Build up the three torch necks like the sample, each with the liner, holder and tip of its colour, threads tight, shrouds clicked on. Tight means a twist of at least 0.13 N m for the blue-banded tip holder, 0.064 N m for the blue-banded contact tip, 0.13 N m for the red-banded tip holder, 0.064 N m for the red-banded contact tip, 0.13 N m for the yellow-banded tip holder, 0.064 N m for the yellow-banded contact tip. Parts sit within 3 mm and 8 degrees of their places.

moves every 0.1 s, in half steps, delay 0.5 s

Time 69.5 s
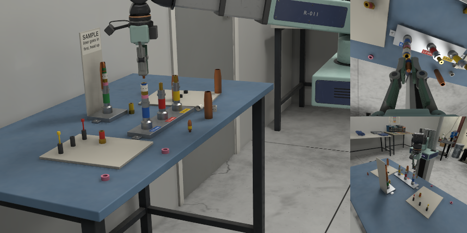C516 R475583658500600500510500599011e500531661

R500512500
R500512500
R500512500
R500512500
hold
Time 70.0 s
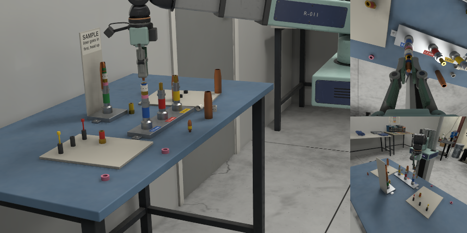C516 R475585658500600500510500599011e500532662

hold
hold
R500502500500546500500
R500502500500592500500
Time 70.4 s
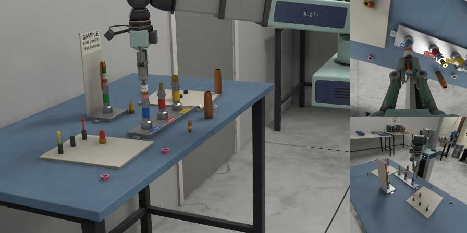C516 R475586658500600500510500599011e500533661

R500502500500628500500
R500502500500642500500
R500502500500646500500
R500502500500646500500
R500502500500646500500
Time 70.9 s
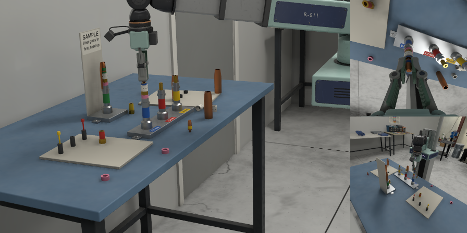C516 R475587658500600500530500595011e500534661

R500502500500646500500
R500502500500646500500
R500502500500646500500
R500502500500648500500
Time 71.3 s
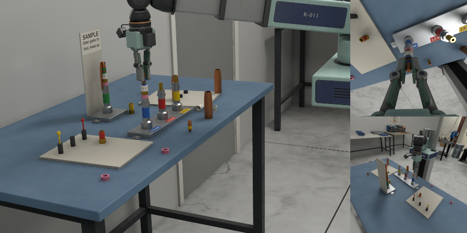C516 R475587658500600500590500544011e500534661

R500502500500648500500
R500502500500648500500
R500502500500646500500
R500502500500646500500
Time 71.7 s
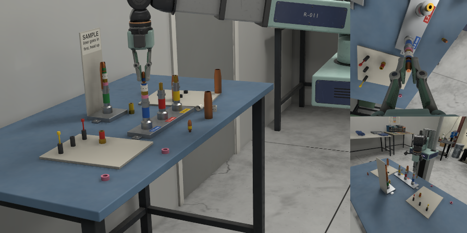C516 R475587658500600500597500474011e500534661

R500502500500646500500
R500502500500648500500
R500502500500648500500
R500502500500648500500
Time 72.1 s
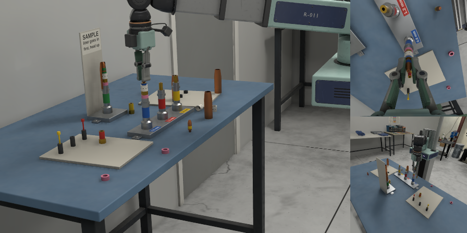C516 R475587658500600500536500407011e500534661

R500500500500646500500
R500500500500646500500
R500500500500646500500
R500500500500646500500
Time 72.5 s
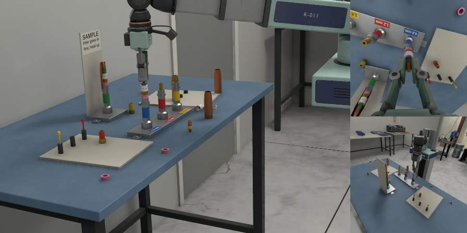C516 R475587658500600500456500410011e500534661

R500500500500646500500
R500500500500646500500
R500500500500646500500
R500500500500648500500
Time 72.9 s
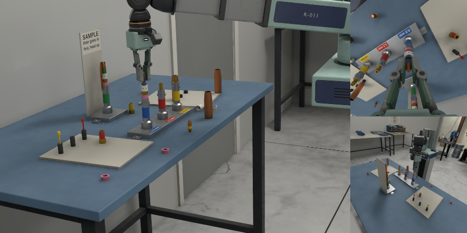C516 R475587658500600500407500462011e500534661

R500500500500640500500
R500500500500602500500
hold
hold
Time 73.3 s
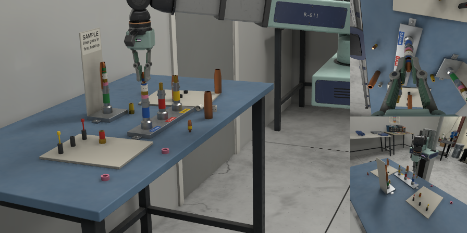C516 R475587658500600500409500543011e500534661

hold
hold
hold
R500500500500500500510
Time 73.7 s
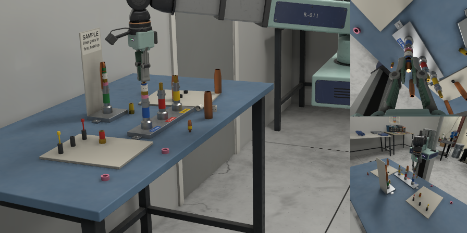C516 R475587658500600500459500591011e500534661

R500500500500500500508
hold
hold
R500500500500476500500
R500500500500432500500
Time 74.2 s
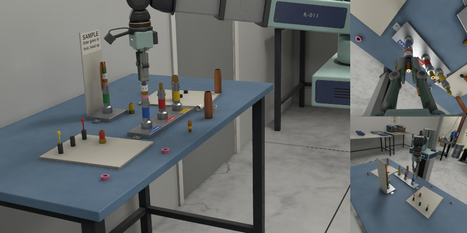C516 R475587658500600500463500593011e500534661

R500500500500392500500
R500500500500366500500
R500500500500358500500
R500500500500354500500
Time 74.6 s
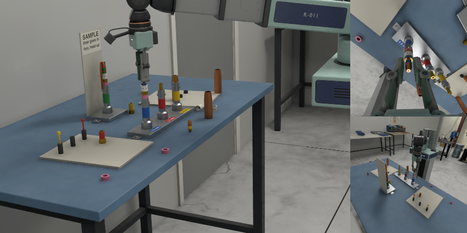C516 R475587658500600500463500593019e500534661

R500500500500354500500
R500500500500354500500
R500500500500354500500
R500500500500354500500
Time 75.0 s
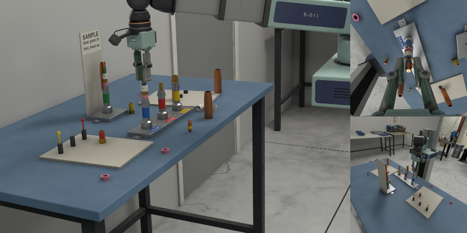C516 R475587658500600500412500548019e500534661

R500500500500352500500
R500500500500352500500
R500500500500352500500
R500500500500354500500
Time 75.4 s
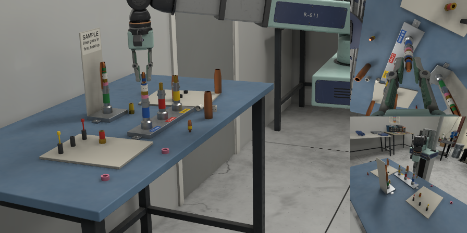C516 R475587658500600500402500478019e500534661

R500500500500354500500
R500500500500354500500
R500500500500354500500
R500500500500352500500
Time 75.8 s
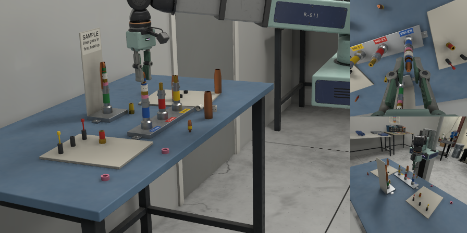C516 R475587658500600500450500413019e500534661

R500500500502352499500
R500500500502352499500
R500500500500354500500
R500500500500354500500
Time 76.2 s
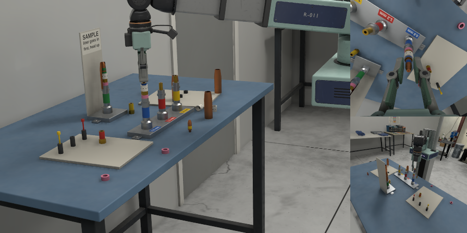C516 R475587658500600500530500405019e500534661

R500500500500354500500
R500500500500354500500
R500500500500354500500
R500500500500354500500
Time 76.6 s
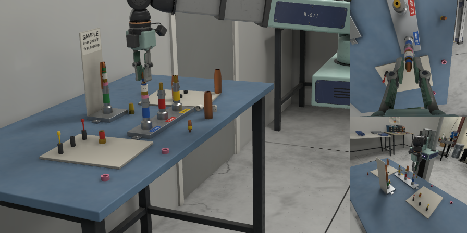C516 R475587658500600500595500468019e500534661

R500500500500352500500
R500500500500352500500
R500500500500378500500
R500500500500422500500
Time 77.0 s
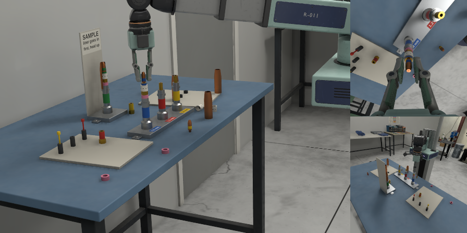C516 R475587658500600500592500539019e500534661

hold
hold
R500500500500496500481
hold
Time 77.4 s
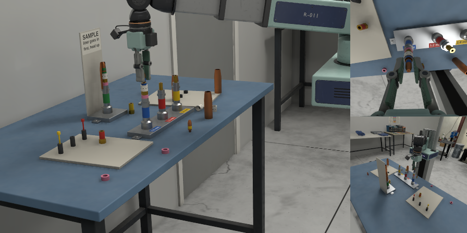C516 R475587658500600500534500594019e500534661

hold
hold
hold
hold
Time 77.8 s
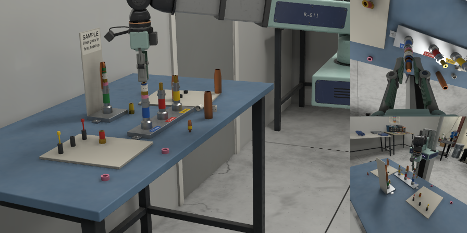C516 R475587658500600500510500599019e500534661

R500500500500526500500
R500500500500570500500
R500500500500610500500
R500500500500634500500
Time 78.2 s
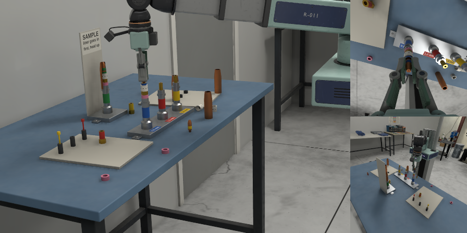C516 R475587658500600500510500600011e500534661

R500500500500642500500
R500500500500646500500
R500500500500646500500
R500500500500646500500
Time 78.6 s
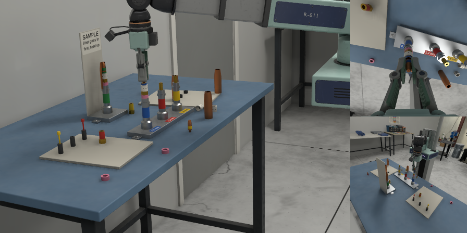C516 R475587658500600500531500595011e500534661

R500500500500646500500
R500500500500648500500
R500500500500648500500
R500500500500648500500
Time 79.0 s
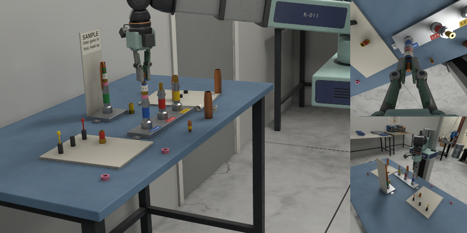C516 R475587658500600500589500545011e500534661

R500500500500646500500
R500500500500646500500
R500500500500646500500
R500500500500648500500
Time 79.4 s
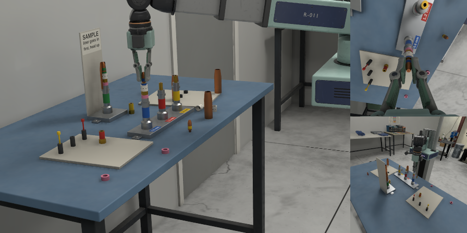C516 R475587658500600500589500454011e500534661

R500500500500648500500
R500500500500648500500
R500500500500646500500
R500500500500646500500
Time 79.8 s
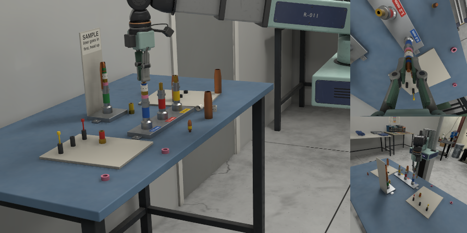C516 R475587658500600500537500407011e500534661

R500500500500646500500
R500500500500646500500
R500500500500646500500
R500498500500646500500
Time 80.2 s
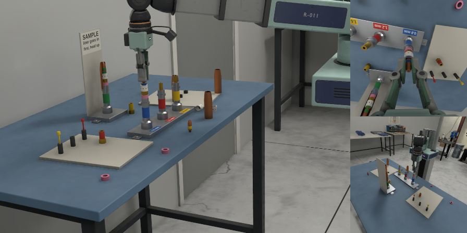C516 R475587658500600500456500410011e500534661

R500498500500648500500
R500498500500648500500
R500498500500648500500
R500498500500646500500
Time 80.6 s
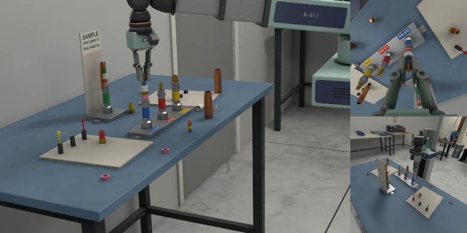C516 R475587658500600500404500472011e500534661

R500498500500622500500
R500498500500578500500
hold
hold
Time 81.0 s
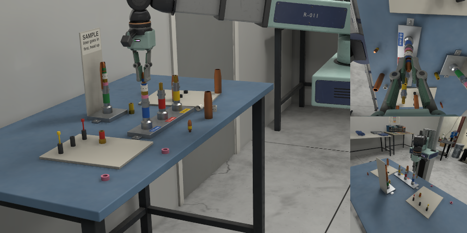C516 R475587658500600500415500552011e500534661

hold
hold
R500498500500500500510
R500498500500500500508
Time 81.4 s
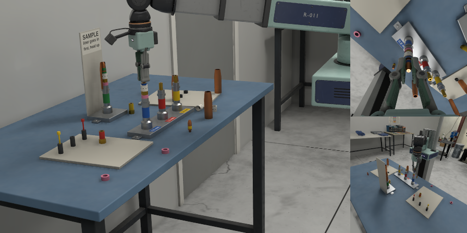C516 R475587658500600500462500593011e500534661

hold
hold
R500500500500492500500
R500500500500454500500
R500500500500410500500
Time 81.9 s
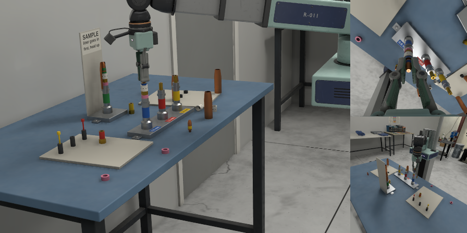C516 R475587658500600500464500593011e500534661

R500500500500376500500
R500500500500360500500
R500500500500356500500
R500500500500354500500
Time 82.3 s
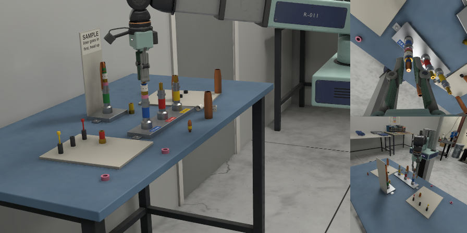C516 R475587658500600500461500592019e500534661

R500500500500354500500
R500500500500354500500
R500500500500354500500
R500500500500354500500
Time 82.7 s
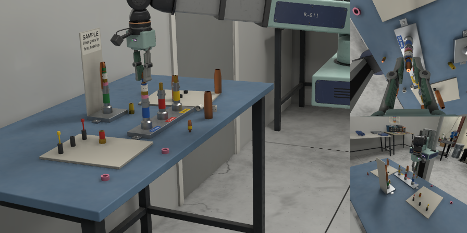C516 R475587658500600500408500539019e500534661

R500500500500352500500
R500500500500352500500
R500500500500352500500
R500500500500354500500
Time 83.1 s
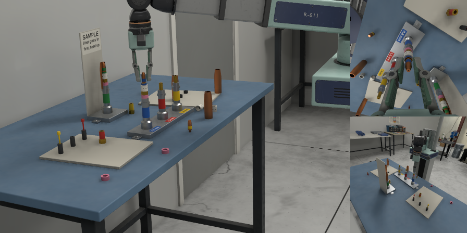C516 R475587658500600500409500459019e500534661

R500500500500354500500
R500500500502354499500
R500500500502354499500
R500500500500352500500
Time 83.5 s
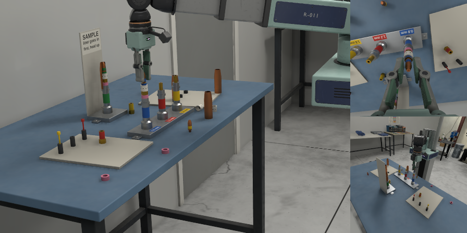C516 R475587658500600500460500408019e500534661

R500500500500352500500
R500500500500352500500
R500500500500354500500
R500500500500354500500
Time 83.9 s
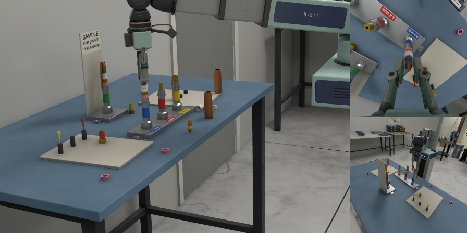C516 R475587658500600500549500413019e500534661

R500500500500354500500
R500500500500354500500
R500500500500354500500
R500500500500354500500
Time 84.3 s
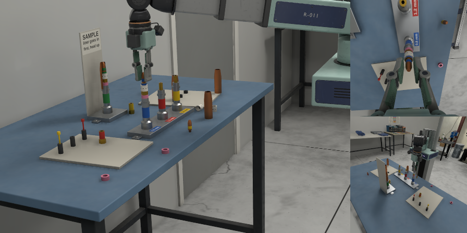C516 R475587658500600500595500468019e500534661

R500500500500352500500
R500500500500360500500
R500500500500398500500
hold
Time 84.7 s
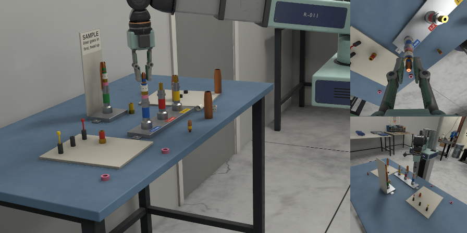C516 R475587658500600500582500557019e500534661

hold
R500500500500494500481
hold
hold
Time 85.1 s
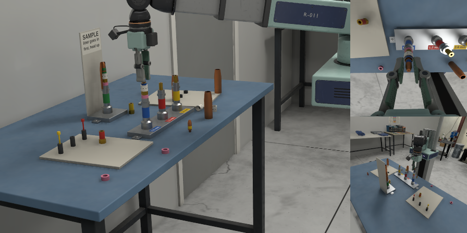C516 R475587658500600500526500597019e500534661

hold
hold
hold
R500500500500508500500
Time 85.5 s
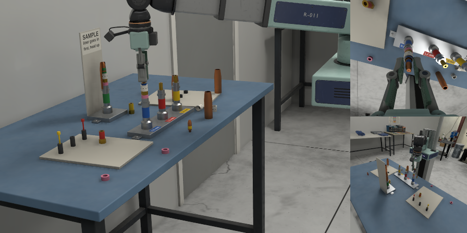C516 R475587658500600500510500599017e500534661

R500500500500546500500
R500500500500590500500
R500500500500624500500
R500500500500640500500
